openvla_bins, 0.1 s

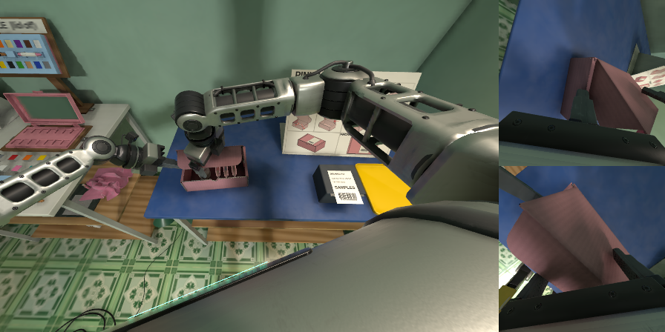R -114 -25 516, -1 38 92, 41 -84 35, 110. L -240 -3 565, 61 16 78, 76 -42 -50, 0. Base. Head -19 55. Camera 1313, 0 -58 -82

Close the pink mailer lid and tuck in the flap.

128 126 132 128 128 128 254 128 128 128 128 128 128 0 128 128 128 128 128
